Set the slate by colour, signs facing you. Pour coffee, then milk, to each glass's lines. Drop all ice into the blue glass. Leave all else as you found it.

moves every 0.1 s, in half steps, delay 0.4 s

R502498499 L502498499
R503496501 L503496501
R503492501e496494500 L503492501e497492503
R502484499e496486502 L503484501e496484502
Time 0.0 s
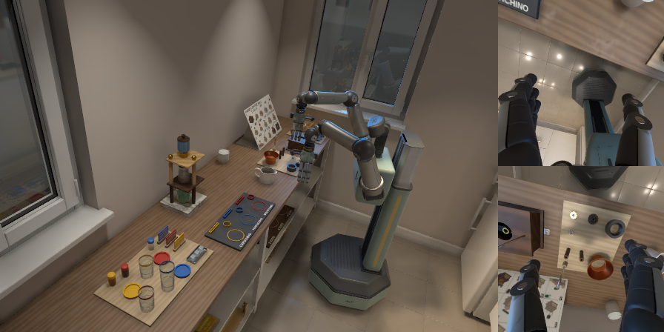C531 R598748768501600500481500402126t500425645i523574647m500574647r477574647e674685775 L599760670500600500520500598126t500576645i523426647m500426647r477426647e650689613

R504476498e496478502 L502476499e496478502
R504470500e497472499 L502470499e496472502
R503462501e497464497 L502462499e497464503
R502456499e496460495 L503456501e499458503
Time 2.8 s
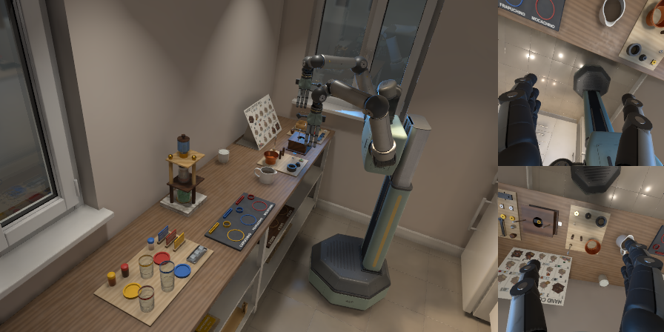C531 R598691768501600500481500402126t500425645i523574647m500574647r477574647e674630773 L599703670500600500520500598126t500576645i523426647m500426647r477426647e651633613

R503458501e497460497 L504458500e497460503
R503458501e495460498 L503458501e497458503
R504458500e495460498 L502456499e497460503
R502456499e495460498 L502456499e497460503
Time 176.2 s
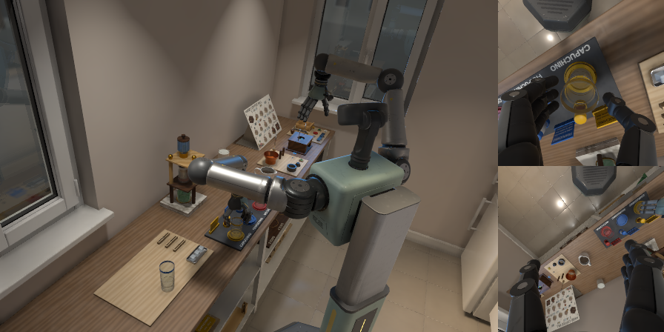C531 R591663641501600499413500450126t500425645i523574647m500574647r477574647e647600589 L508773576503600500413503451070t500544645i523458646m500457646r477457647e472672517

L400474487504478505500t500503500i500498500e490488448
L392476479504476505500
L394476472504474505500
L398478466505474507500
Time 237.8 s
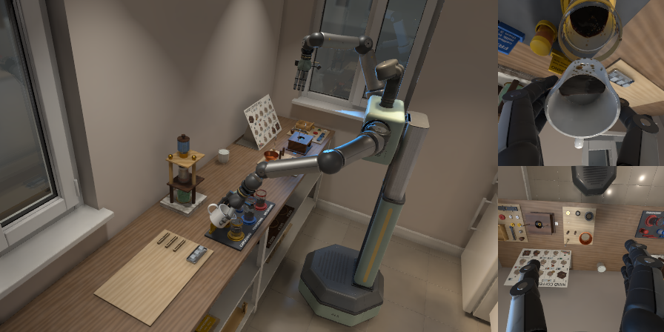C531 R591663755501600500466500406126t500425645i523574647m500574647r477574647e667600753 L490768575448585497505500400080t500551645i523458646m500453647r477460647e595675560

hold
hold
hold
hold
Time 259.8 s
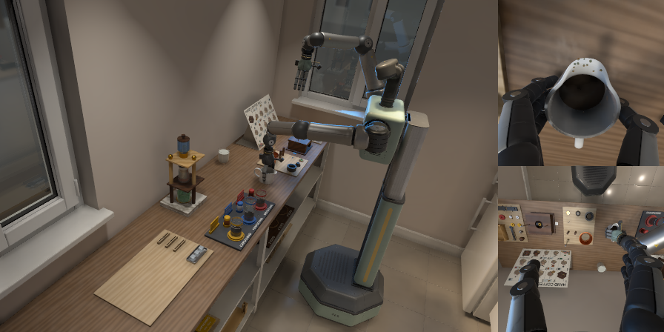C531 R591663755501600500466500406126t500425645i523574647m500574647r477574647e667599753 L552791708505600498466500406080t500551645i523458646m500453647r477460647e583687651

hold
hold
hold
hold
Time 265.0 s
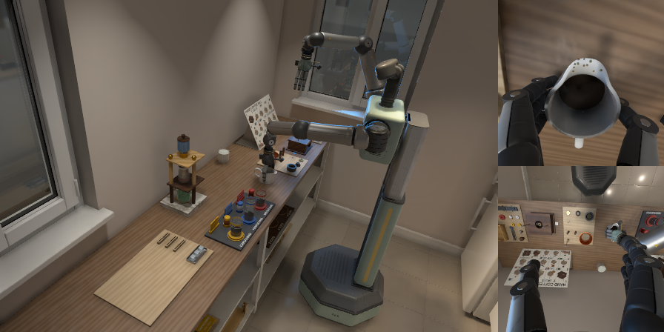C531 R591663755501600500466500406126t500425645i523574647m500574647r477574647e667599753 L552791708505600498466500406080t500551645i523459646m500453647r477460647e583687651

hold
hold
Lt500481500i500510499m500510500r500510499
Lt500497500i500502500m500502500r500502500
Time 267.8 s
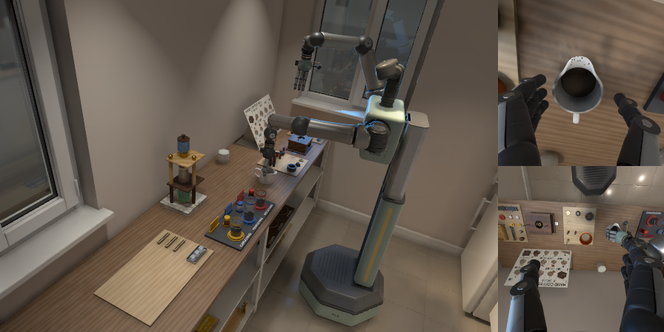C531 R591663756501600500466500406126t500425645i523574647m500574647r477574647e667599753 L552776704504600498466500406104t500561645i523440647m500440647r477440647e578675642

L493450408t500500499i500501500m500501500r500501500e498464416
L492452411t500498500i500502500m500501500r500501500e502470421
L493458410t500502499i500498500r500499500e508466425
L493462410499500498500i500499500e514458429
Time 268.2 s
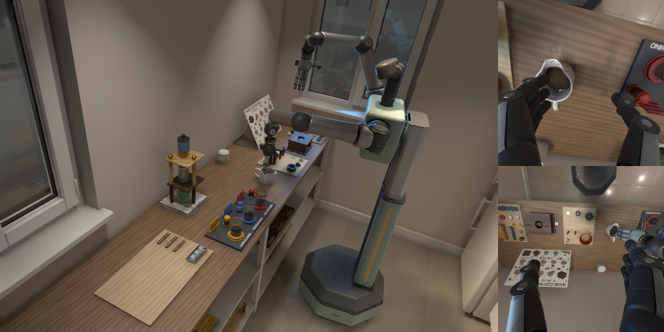C531 R591663755501600500466500406126t500425645i523574647m500574647r477574647e667599754 L550766690504600498466500406098t500558645i523444647m500443647r477444647e576666628

L491462404e518462428
L492464400e521474424
L492466391
L491470387
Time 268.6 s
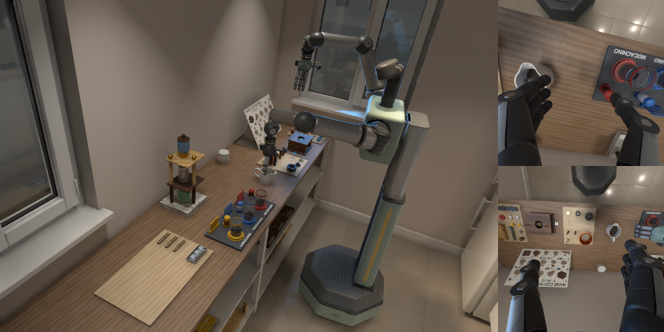C531 R591663755501600500466500406126t500425645i523574647m500574647r477574647e667599753 L548755667504600498466500406095t500556645i523446647m500445647r477445647e577655605

L491474387
L492480402
L494484421
L497490445e515498472
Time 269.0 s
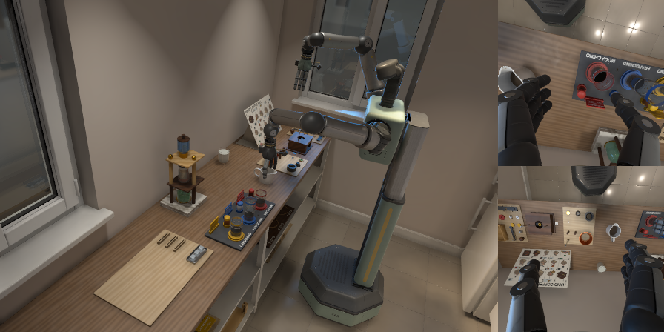C531 R591663755501600500466500406126t500425645i523574647m500574647r477574647e667600753 L546748648505600499466500406095t500557645i523446647m500445647r477445647e581651591

L499494470e508494488
L502496488
hold
L503498501
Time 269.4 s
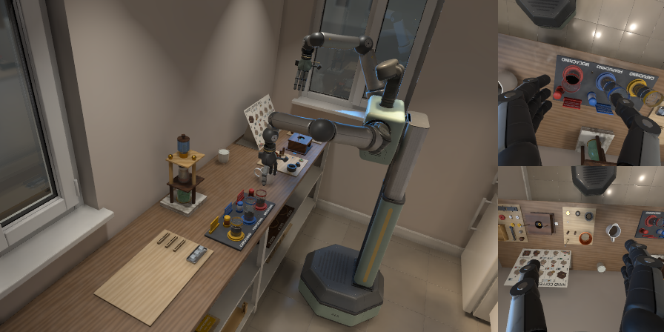C531 R591663755501600500466500406126t500425645i523574647m500574647r477574647e667600753 L543744626505600499466500406095t500557645i523446647m500445647r477445647e588651575

hold
hold
hold
hold
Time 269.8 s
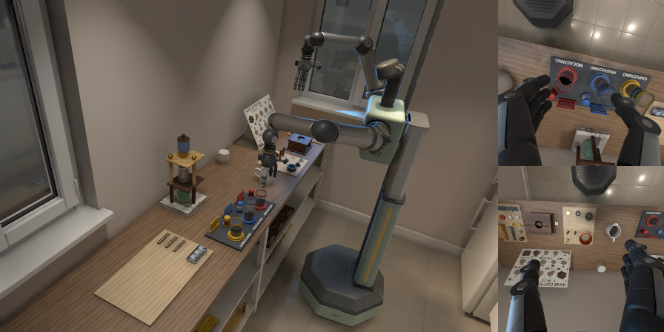C531 R591663755501600500466500406126t500425645i523574647m500574647r477574647e667599753 L543743622505600498466500406095t500557645i523446647m500445647r477445647e589651573

B500500499
B501501493
B502501484
B504502474
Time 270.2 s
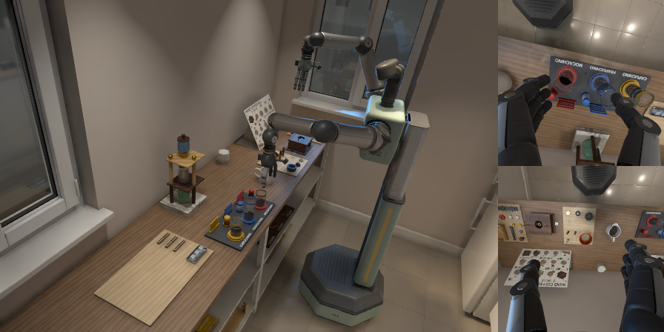C531 R591663755501600500466500406126t500425645i523574647m500574647r477574647e667599753 L543743622505600498466500406095t500557645i523446647m500445647r477445647e589651573

B505503465
B507504456
B508504448
B509504441
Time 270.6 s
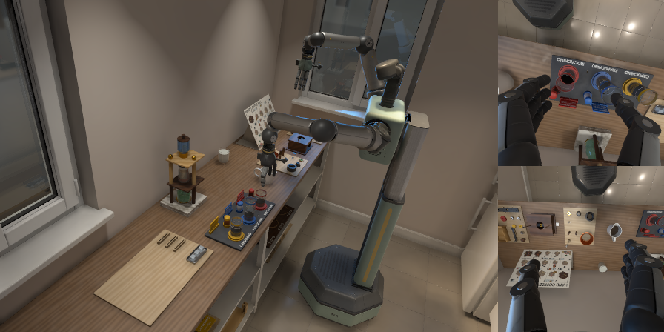C531 R593663757501600500464500407126t500425645i523574647m500574647r477574647e669599753 L542743625505600498464500407095t500557645i523446647m500445647r477445647e587651576

B509505435
B510505429
B511505424
B512506421
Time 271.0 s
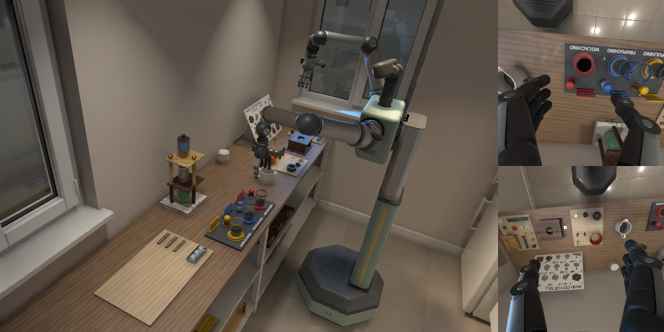C531 R604663771501600500451500413126t500425645i523574647m500574647r477574647e680599757 L534744649505600497451500413095t500557645i523446647m500445647r477445647e569651596

B512506421
B512506419
B512506419
B512506420
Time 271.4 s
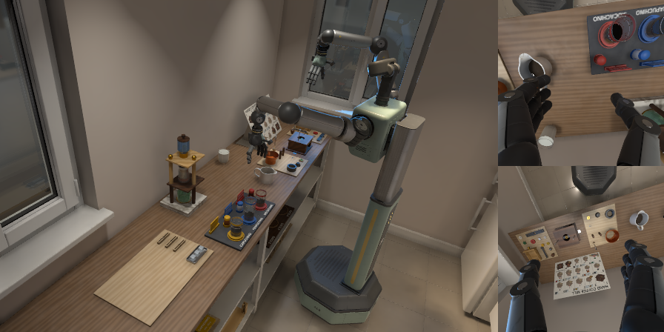C531 R624663789501600499433500426126t500425645i523574647m500574647r477574647e696599758 L529743684504600496433500426095t500557645i523446647m500445647r477445647e551650626

B512505422
B511505426
B510505431
B509505436
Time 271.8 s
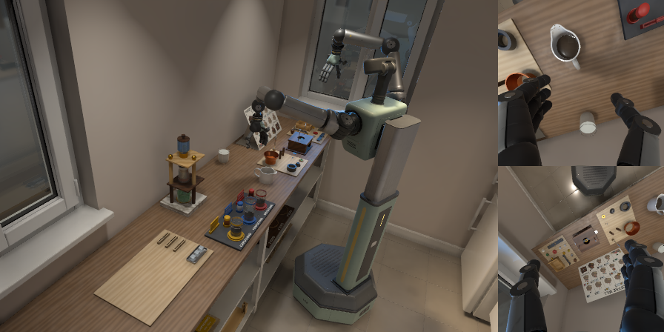C531 R650663803501600499417500444126t500425645i523574647m500574647r477574647e713599755 L533744724503600495417500444095t500557645i523446647m500445647r477445647e540650662

B508504442
B507504450
B506503459
B505503468
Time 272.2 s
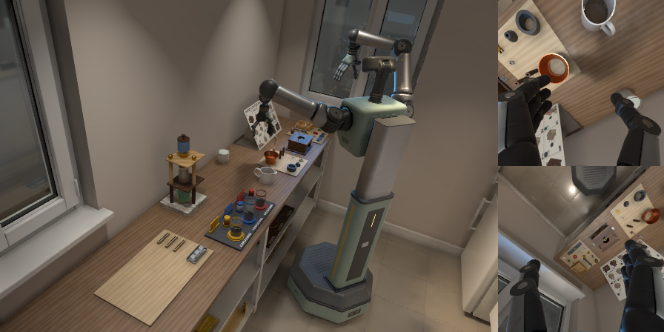C531 R676663810500600499407500464126t500425645i523574647m500574647r477574647e726599750 L545743759502600495407500464095t500557645i523446647m500445647r477445647e538650695

B504502476
B502501486
hold
hold
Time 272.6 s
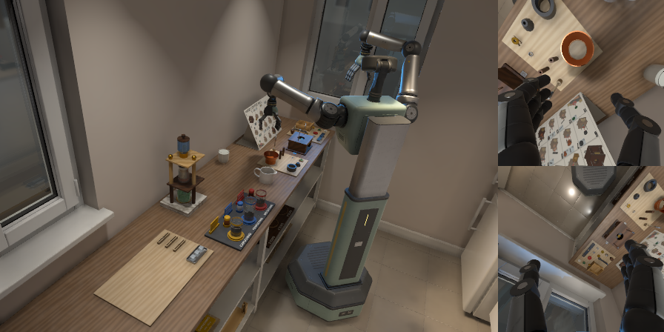C531 R694663811500600499403500477126t500425645i523574647m500574647r477574647e734599745 L556743779501600495403500477095t500557645i523446647m500445647r477445647e541650715

hold
hold
hold
hold
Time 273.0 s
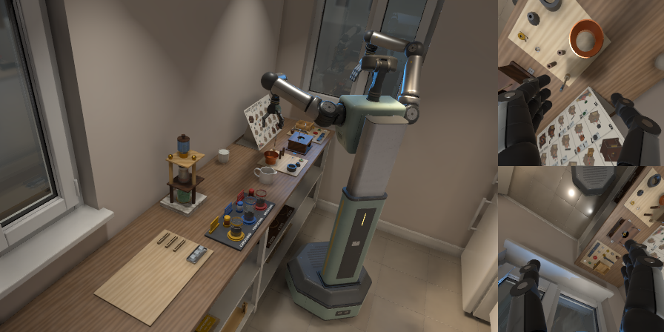C531 R698663811500600499402500481126t500425645i523574647m500574647r477574647e735599744 L559744784501600495402500481095t500557645i523446647m500445647r477445647e541650719

hold
hold
L501490497
L496484495
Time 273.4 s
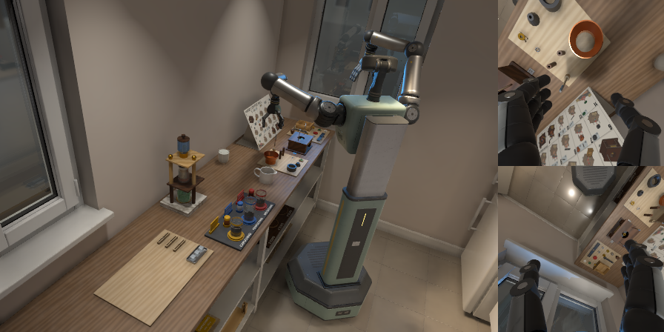C531 R698663810500600499402500481126t500425645i523574647m500574647r477574647e735599744 L559743784501600495402500481095t500557645i523446647m500445647r477445647e541651719

L480482489
L459484480
L431494470500502500500
L409506462
